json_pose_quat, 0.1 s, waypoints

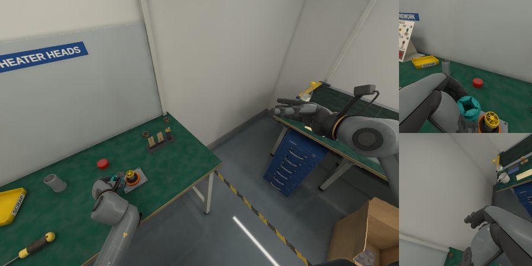R 486 -316 439, 63 76 -20, 68 -65 -34, 96, tips 17 -13 122, 29 106 123, 6 107 125, -18 107 121. L 514 265 118, 62 -20 -76, -32 -95 -1, 42, tips 17 -17 124, 26 -75 125, 6 -75 125, -14 -43 57. Base. Head -10 45. Camera 131 -14 726, 70 -12 -70, -17 -99 0
{"right": {"position": [0.486, -0.316, 0.439], "rotation": [0.368, -0.747, -0.199, -0.516], "gripper": 0.096, "thumb": [0.017, -0.013, 0.122], "index": [0.029, 0.106, 0.123], "middle": [0.006, 0.107, 0.125], "ring": [-0.018, 0.107, 0.121]}, "left": {"position": [0.514, 0.265, 0.118], "rotation": [0.051, 0.925, -0.152, 0.345], "gripper": 0.042, "thumb": [0.017, -0.017, 0.124], "index": [0.026, -0.075, 0.125], "middle": [0.006, -0.075, 0.125], "ring": [-0.014, -0.043, 0.057]}, "base": [0.000, 0.000, 0.000], "head": [-0.171, 0.778]}

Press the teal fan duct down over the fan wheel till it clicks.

{"right": {"position": [0.486, -0.317, 0.439]}, "left": {"position": [0.572, 0.242, 0.111], "gripper": 0.027, "thumb": [0.021, -0.054, 0.113], "index": [0.025, -0.057, 0.120], "middle": [0.006, -0.056, 0.119], "ring": [-0.013, -0.043, 0.057]}}
